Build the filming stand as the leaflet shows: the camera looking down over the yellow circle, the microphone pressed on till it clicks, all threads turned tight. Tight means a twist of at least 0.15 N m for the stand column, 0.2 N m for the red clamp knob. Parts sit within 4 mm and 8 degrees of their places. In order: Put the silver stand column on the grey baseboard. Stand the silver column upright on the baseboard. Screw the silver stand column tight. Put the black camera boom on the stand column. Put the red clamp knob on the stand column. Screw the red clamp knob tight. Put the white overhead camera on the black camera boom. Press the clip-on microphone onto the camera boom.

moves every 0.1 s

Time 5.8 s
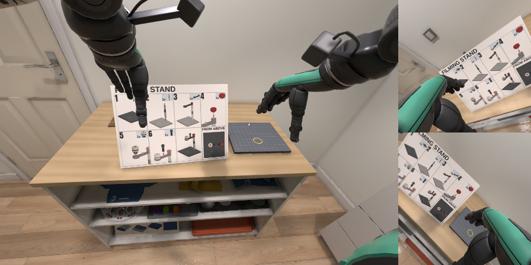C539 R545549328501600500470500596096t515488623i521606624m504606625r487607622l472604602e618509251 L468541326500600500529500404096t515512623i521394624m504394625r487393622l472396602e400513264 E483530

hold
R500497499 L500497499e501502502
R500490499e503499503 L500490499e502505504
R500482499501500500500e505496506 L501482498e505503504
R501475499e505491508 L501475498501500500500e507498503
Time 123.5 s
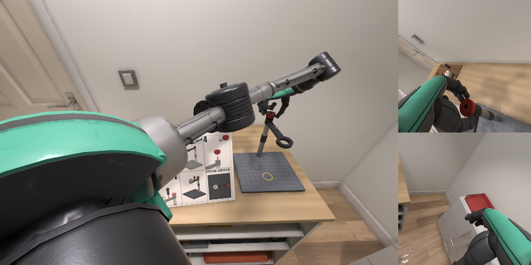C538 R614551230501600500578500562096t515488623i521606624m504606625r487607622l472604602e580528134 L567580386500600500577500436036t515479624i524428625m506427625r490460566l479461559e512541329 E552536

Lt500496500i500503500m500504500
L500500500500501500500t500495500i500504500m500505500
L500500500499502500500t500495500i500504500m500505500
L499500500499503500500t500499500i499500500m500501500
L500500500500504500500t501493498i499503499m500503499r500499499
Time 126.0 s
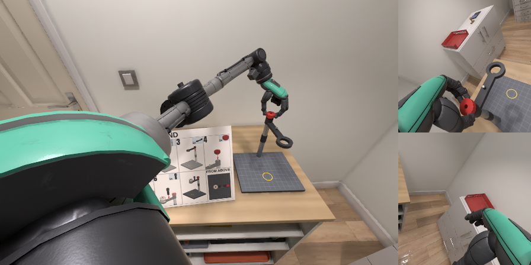C538 R614551230501600500578500562096t515488623i521606624m504606625r487607622l472604602e580528134 L567580386500600499411500545027t517474624i524432625m506433625r490458556l478459551e489544343 E552536

hold
L500500500
Lt497482494m500506498
hold
hold
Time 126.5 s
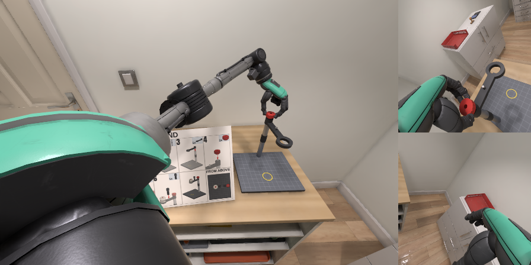C538 R614551230500600500578500562096t515488623i521606624m504606625r487607622l472604602e580528134 L567580386500600499411500545027t515474624i524432625m506433625r490457556l478459551e489544343 E552536

L502499500500502500500t499489498i500505499m500504499
L503499500t500498500i500501500m500501500
L503499500500489500500t501501500i500499500m500499500
L502500501501473501500t500501500i499498500m500498500
L500500501501458501500t500500499i500497500m500497500
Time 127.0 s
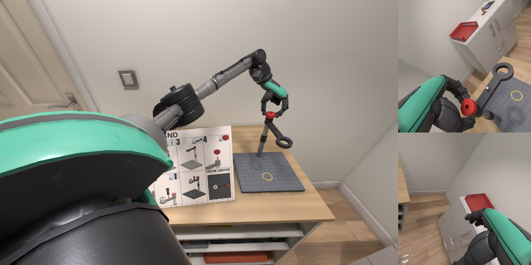C538 R614551230500600500578500562096t515488623i521606624m504606625r487607622l472604602e580528134 L568580386499600500403499524032t515478625i523431625m506431625r490457556l478459551e483546344 E552536

L499500499500450500500t500501500m500497500
L500500498500446499500i500499500
L501500498500444499500
L501499498500443500500r500501502l500501501e493495502
L501500499501442500500l500501503
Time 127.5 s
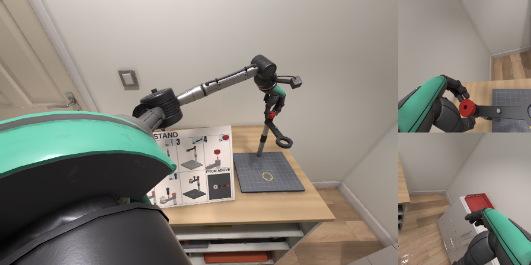C538 R614551230500600500578500562096t515488623i521606624m504606625r487607622l472604602e580528134 L568580386500600499418499443035t515479624i524429625m506429625r490458557l478459551e468549347 E552536

L501499500501442501500i500499500m500499500
L501499500501441501500r500501506l501502503
L500499501500441501500l501501505
L500499500500441501500
L500499499500441502500r500500502e558491479
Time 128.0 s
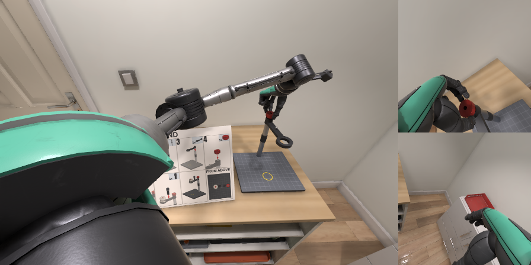C538 R614551230501600500578500562096t515488623i521606624m504606625r487607622l472604602e580528134 L568580386501600499516499401036t515479625i524428625m506428625r490459564l478461558e486548343 E552536

L500500498500441502500r500500502l500500502
L500499499500449502500
L500500498500459502500
L499499498500473502500r500500501
L499500497500487501500
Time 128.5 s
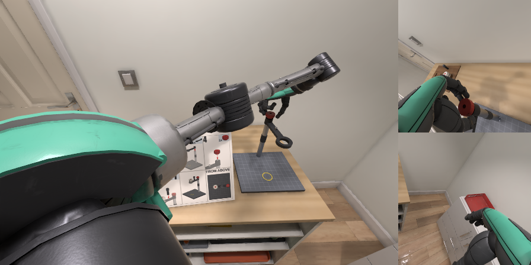C538 R614551230500600500578500562096t515488623i521606624m504606625r487607622l472604602e580528134 L568580386500600500576499435036t515479625i524428625m506428625r490459566l478461559e511541329 E552536

hold
hold
hold
hold
hold
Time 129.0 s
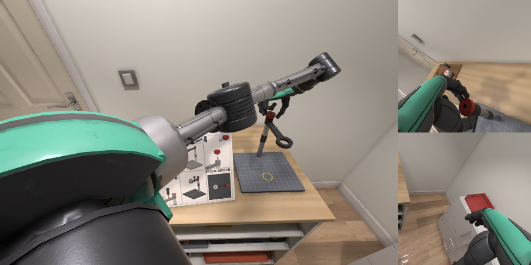C538 R614551230500600500578500562096t515488623i521606624m504606625r487607622l472604602e580528134 L568580386500600500577500436036t515479625i524428625m506428625r490459566l478461559e513540328 E552536

hold
L499500500
hold
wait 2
L500500500500501500500t500496500i500503500m500503500
L500500500500502500500t500495500i500504500m500505500
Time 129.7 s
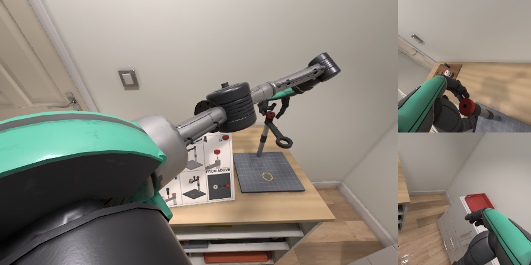C538 R614551230500600500578500562096t515488623i521606624m504606625r487607622l472604602e580528134 L568580386500600500577500436034t515478625i524429625m506428625r490459566l478461559e512540328 E552536

L499500500500502500500t500495500i500504500
L499500500500502500500t500495500i500504500m500499500
L500500499500504500500t500496499i500501500m500502499
L500499500500507500500t500489497i499504499m500505498r500500498l501500498
L500499500500516500500t500487496i499506498m500507498r500500497
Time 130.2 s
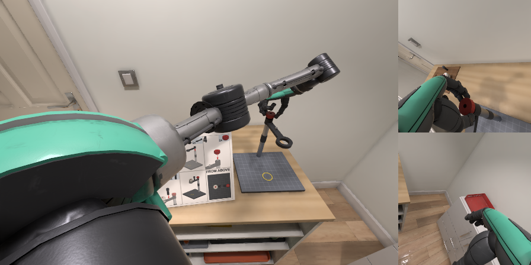C538 R614551230500600500578500562096t515488623i521606624m504606625r487607622l472604602e580528134 L568580386500600500572500431028t516474624i524431626m506430625r490459565l478461559e509542331 E552536

L500500500500528500500r500500497l501499497e466511524
Re500500500 L499499501500542500500i500507498m500507498r500500497
L499499501499551500500t500487497m500508498r500500497l501500498
L499499500499555499500t500485496i499507499r500500497l500500498
L499499500499556499500t501482495i499507498m500508497r500500497l500500498
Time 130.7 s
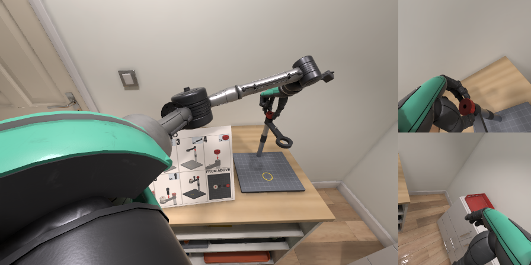C538 R614551230500600500578500562096t515488623i521606624m504606625r487607622l472604602e580528134 L568581386499600500509500400027t516474624i524433625m506431625r490459561l479460555e487548343 E552536

L499499501499557499500t501481495i499508498m499509497l500500498
L499499501499557499500r500499497l500499498e457500509
L499499501499557499500l500499498
L499499501499556499500
L500500501499556499500
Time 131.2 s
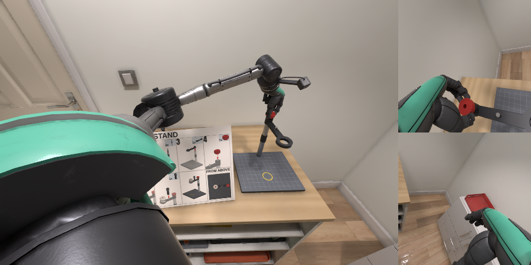C538 R614551230500600500578500562096t515488623i521606624m504606625r487607622l472604602e580528134 L567580385498600500422498438026t516473624i524432625m506432625r490459557l478459552e468549347 E552536

L500500502499556499500t499482495r500499499l500499499
L500499502499557499500
L500499502499555499500
L501499501499548498500
L501499501499539499500
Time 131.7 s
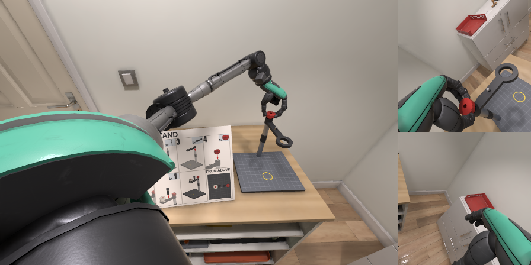C538 R614551230500600500578500562096t515488623i521606624m504606625r487607622l472604602e580528134 L567580386499600501404499526026t516474624i524432625m506432625r490458556l478458551e480548345 E552536

L500499501499523499500
L500499500499509500500
hold
hold
L500499500500502500500t499486496i499506498m500506498r500499500
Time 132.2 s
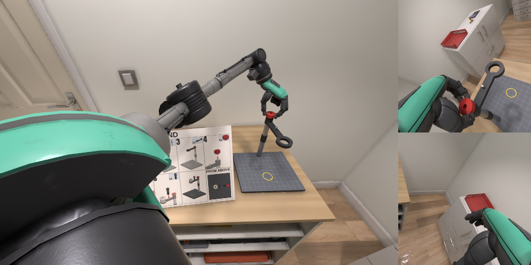C538 R614551230500600500578500562096t515488623i521606624m504606625r487607622l472604602e580528134 L567580386500600500411500545026t516473624i524432625m506432625r490458556l478458551e488544343 E552536

Lt500495499i500502499m500502499
L501499501500489500500t500501500i500499500m500499500r500501500
L501499501500473500500t500501500i500499500m500499500r500501500e465512509
L500499501500458500500t500501500i500498500m500498500
L500500499500450500500t500501500i500498500m500497500
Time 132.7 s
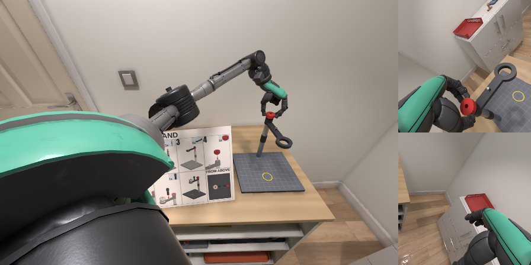C538 R614551230500600500578500562096t515488623i521606624m504606625r487607622l472604602e580529134 L567581386499600500401499516031t516476625i524430625m506430625r490458556l478458551e477548346 E552536

L500500498500445500500t500502500i500498500m500498500
L501499498500444500500
L502499499501443499500t500502500r500501502l500501501
L502499500501443500500t499501500r500503503l501503503e509495500
Re499499499 L501499501501442500500r500501506l501502505
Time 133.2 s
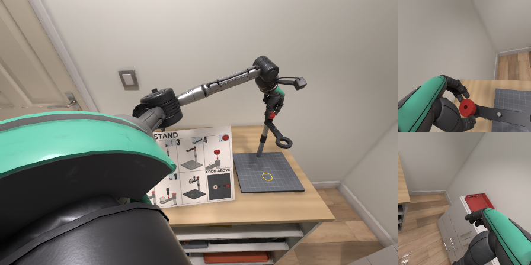C538 R614551230500600500578500562096t515488623i521606624m504606625r487607622l472604602e580529134 L568581386500600500424500435035t516478625i524428625m506428625r491459557l478459552e469549347 E552536

L501499501501441500500r500500504l500501503
L501500500500441501500r500500503l500500502
L501499500500441501500r500500502l500500502
L500500499500441501500
L500500499500441502500r500500502e562486472
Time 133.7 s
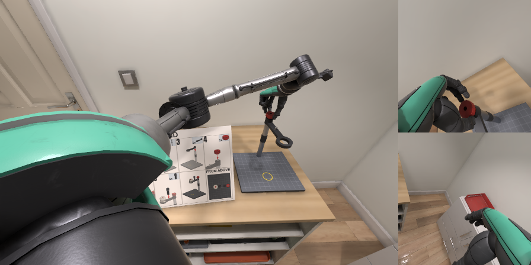C538 R614551230501600500578500562096t515488623i521606624m504606625r487607622l472604602e580528134 L568580387501600500525499403036t515479625i524428625m506428625r491460563l478461557e491547342 E552536

L500500498500449502500l500500501
L500499498500458502500l500500501
L499500498500473501500r499500501l500500502
L499499498500487501500
L498500499l501500501
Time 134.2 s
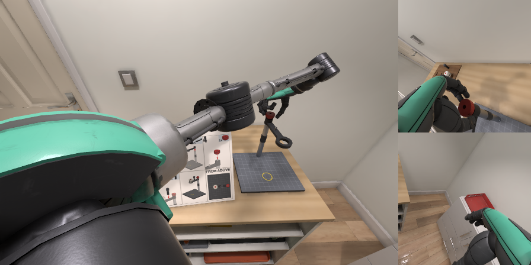C538 R614551230500600500578500562096t515488623i521606624m504606625r487607622l472604602e580529134 L568580386500600500577500436036t515479625i524428625m506428625r490460565l478461559e512540328 E552536

Lr500500501
hold
hold
Lt500499500
L500499500500501500500t500494500i500504501m501504501
L500499500500502500500
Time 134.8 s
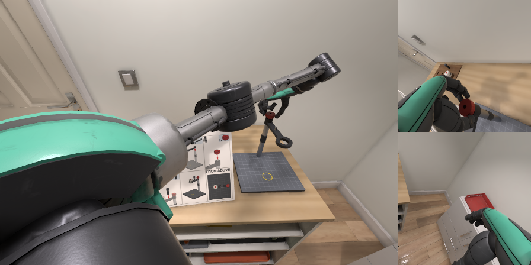C538 R614551230500600500578500562096t515488623i521606624m504606625r487607622l472604602e580529134 L568580386500600500576500435031t515476625i524430626m506430626r490460566l479461559e513540328 E552536

L499500500500503500500t500494500i500505500m500505500
L499500500500503500500t500500499i499507499m500501499
L500500500500503500500t500497499i499503499m500503499
L500500500500506500500t500489497i499504499m500505498r500499499l500500499
L501500500500517500500t501483496i499506498m500507498r500500497l500500497
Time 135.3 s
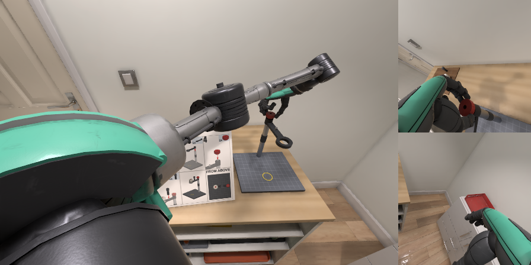C538 R614551230500600500578500562096t515488623i521606624m504606625r487607622l472604602e580529134 L568580386500600500572500431028t515475624i524433625m506431625r490460566l479461559e510541331 E552536

L500500500499529500500m500507498
L500499500499542499500r500500497l501500497
L500499500499550499500t501484496i499507498m500508497r500500497e445510528
Re499498499 L500499500500555499500t501482495i499508498m500509497r500500497l501499498
L500500500500556500500t501480495i499509498m500510497r500500497l500499498
